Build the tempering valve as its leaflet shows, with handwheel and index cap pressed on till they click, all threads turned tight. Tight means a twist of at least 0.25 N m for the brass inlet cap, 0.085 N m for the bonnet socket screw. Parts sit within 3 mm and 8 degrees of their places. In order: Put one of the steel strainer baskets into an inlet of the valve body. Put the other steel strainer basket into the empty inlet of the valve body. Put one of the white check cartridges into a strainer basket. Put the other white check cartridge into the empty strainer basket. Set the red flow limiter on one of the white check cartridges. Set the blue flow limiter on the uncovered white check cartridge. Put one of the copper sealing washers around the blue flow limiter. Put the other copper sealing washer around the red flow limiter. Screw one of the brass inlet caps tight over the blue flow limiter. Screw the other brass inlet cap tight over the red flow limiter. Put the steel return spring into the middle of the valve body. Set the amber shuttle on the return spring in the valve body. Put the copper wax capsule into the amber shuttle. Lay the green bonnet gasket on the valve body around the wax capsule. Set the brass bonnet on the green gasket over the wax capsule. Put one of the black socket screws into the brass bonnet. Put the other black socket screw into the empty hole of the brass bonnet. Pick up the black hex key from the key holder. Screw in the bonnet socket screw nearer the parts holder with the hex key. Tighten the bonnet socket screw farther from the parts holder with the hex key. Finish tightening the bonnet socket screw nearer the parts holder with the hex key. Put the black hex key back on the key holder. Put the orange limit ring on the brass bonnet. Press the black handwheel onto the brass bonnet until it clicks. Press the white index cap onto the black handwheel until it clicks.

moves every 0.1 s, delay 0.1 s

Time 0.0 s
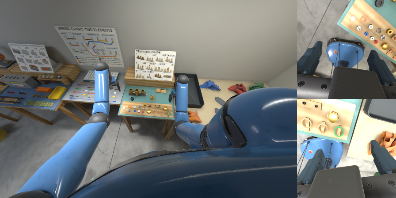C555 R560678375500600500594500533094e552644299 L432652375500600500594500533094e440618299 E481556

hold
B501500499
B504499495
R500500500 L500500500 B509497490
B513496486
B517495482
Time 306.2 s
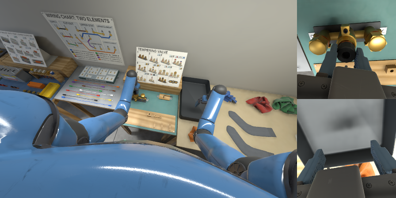C559 R614686343500600500598500482094e576641274 L471692382500600501590500457037e459639302 E511560

hold
R500500500 L500498500499500500510
hold
hold
hold
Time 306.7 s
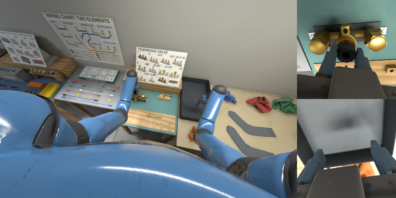C559 R614686343500600500598500482094e576641274 L471692382500600500590500457045e459638303 E511560

hold
hold
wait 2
L499492499
L498485497
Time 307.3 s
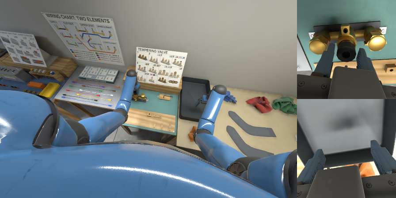C559 R614686343500600500598500482094e576641274 L471692382500600500590500457047e459638303 E511560

L492486489500499500500
L485491479500498500500
L478498470500497500500
L473506464500495500490
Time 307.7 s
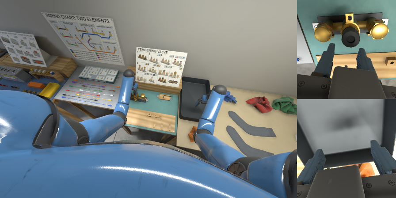C559 R613686343500600500598500482094e576641274 L466686375500600500591500459047e457641299 E511560

L471515463500494500500
L472521464500493500500
L473523465500493500500
L474523465500493500500
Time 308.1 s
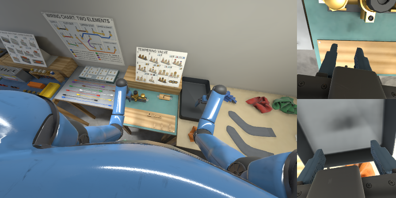C559 R614686343500600500598500482094e576641274 L454693359500600500595500468037e452647282 E511560

L474524464499493500500
L474524465500493501500
L474523467500494501500
L476520469500496500500
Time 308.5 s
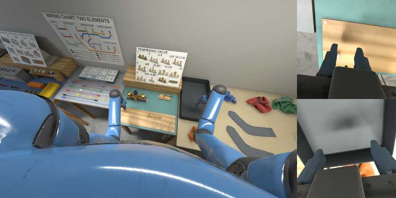C559 R614686343500600500598500482094e576641274 L442704344500600500598500478037e451650266 E511560

L482516476500497500500
L488511484
L494505492
hold
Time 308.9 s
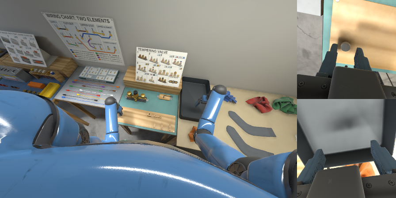C559 R614686343500600500598500482094e576641274 L435710334501600500598499482037e452650257 E511560

hold
hold
L500507501
L499515500
L499514500
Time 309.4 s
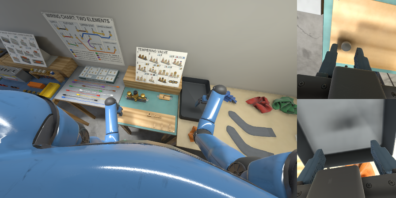C559 R613686343500600500598500482094e576641274 L435712334500600500598500481037e452650256 E511560

L500510500500499500500
hold
L500502500
hold
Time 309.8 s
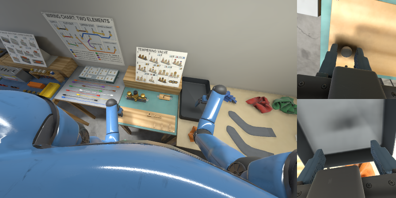C559 R614686343500600500598500482094e576641274 L435716334500600500598500482037e452650257 E511560

L500500499500500500476
hold
hold
hold
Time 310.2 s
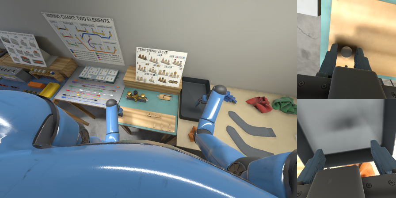C559 R614686343500600500598500482094e576641274 L435716334500600500598500482025e452650256 E511560

hold
hold
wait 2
L501492502500500500490
L504484506
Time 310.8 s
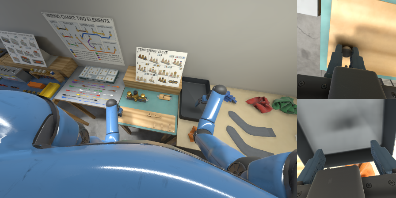C559 R614686343500600500598500482094e576641274 L435715334500600500598500482020e452650257 E511560

L512479516
L519477525
L523476531
L526476534
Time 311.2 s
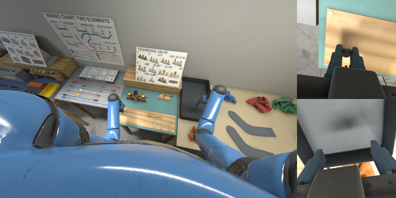C559 R614686343500600500598500482094e576641274 L441707343500600500598500482020e451650262 E511560

L527476535
L527476535
L526476534
L526476534
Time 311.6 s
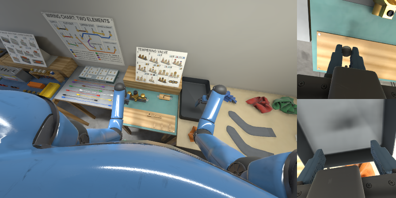C559 R614686343500600500598500482094e576641274 L453696358500600500598500482020e452648277 E511560

L526476535
L526477535
L525482533
L523489529
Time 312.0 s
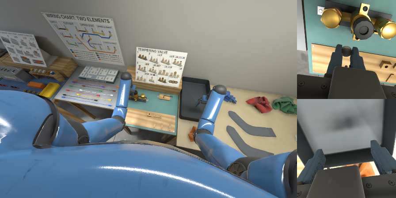C559 R613686343500600500598500482094e576641274 L466686375500600500598500482020e456641297 E511560

L517497521
L510502513
L504502506
hold
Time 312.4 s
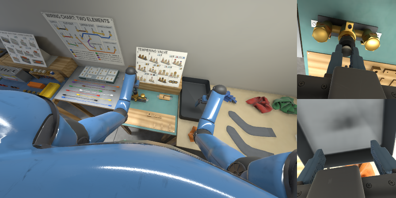C559 R613686343500600500598500482094e576641274 L471685382500600500598500482020e458638303 E511560

hold
hold
L500500500
L500502500
L501507500
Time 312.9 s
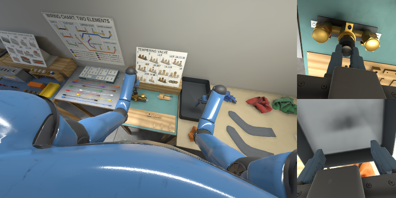C559 R614686343500600500598500482094e576641274 L471685382500600500598500482020e459638303 E511560

L501509500
L500508500
L500507500
L500510500
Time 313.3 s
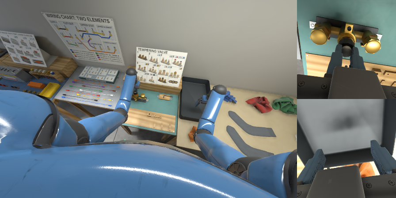C559 R614686343500600500598500482094e576641274 L471688382500600500598500482020e459638304 E511560

L500513500
L500516500
L500517500
L500518500
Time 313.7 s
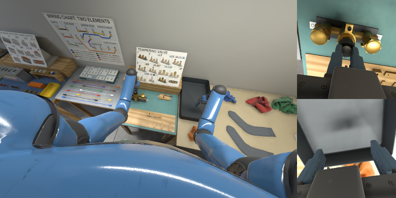C559 R613686344500600500598500482094e576641276 L471688383500600501598500482020e459638305 E511560

L500519500
hold
hold
L500513500
L500508500
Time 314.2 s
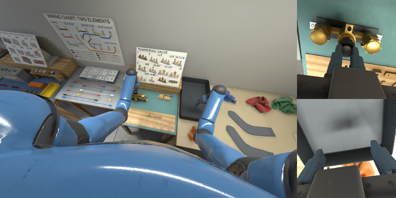C559 R613686344500600500598500482094e576641276 L471688383500600501598500482020e459638305 E511560

L500504500
L500501500
L500499500
hold
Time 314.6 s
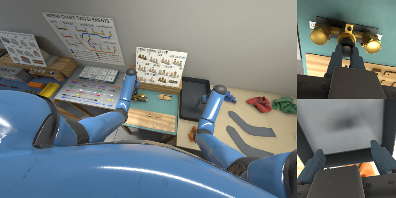C559 R614686343500600500598500482094e576641274 L471688382500600500598500482020e459638303 E511560

hold
L500499501500500500512
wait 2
L500499500
hold
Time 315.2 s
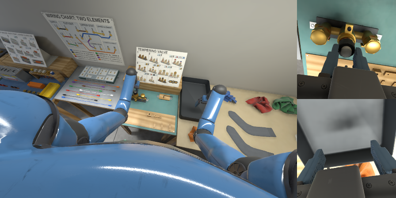C559 R614686343500600500598500482094e576641274 L471688382500600500598500482032e459638303 E511560

hold
L500492499
L499485497
L496487489
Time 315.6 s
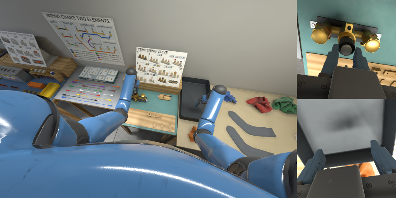C559 R614686343500600500598500482094e576641274 L471684381500600500598500482032e459638303 E511560

L492493478
L487500467
L484505459500500500540
L483508455500500500540
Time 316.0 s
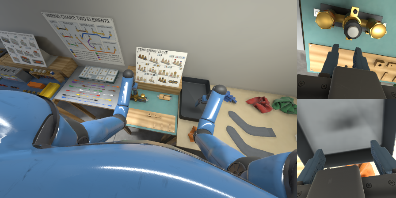C559 R613686343500600500598500482094e576641274 L466684368500600500598500482032e456644291 E511560

L482508455499500500540
L483508457499500500540
L485508461500500500540
L489506470500500500535
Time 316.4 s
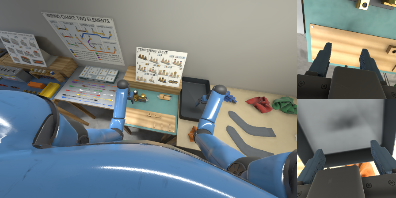C559 R614686343500600500598500482094e576641274 L459687349500600500598500482073e453649272 E511560

L492504479
L496502490
hold
hold
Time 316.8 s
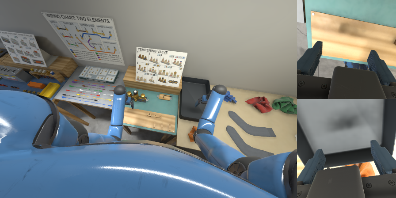C559 R614686343500600500598500482094e576641274 L457688344501600500598500482094e452650266 E511560

hold
L500499500
hold
hold
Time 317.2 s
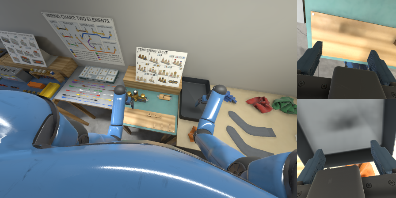C559 R613686343500600500598500482094e576641274 L457688344500600500598500482094e452650266 E511560

hold
hold
hold
hold
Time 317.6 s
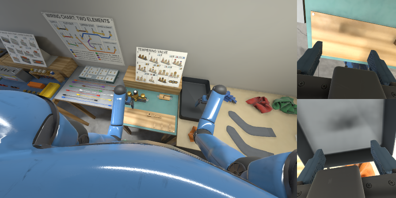C559 R614686343500600500598500482094e576641274 L457688344500600500598500482094e452650267 E511560

hold
hold
hold
hold
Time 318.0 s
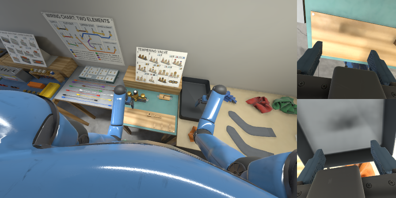C559 R614686343500600500598500482094e576641274 L457688344500600500598500482094e452650267 E511560

done
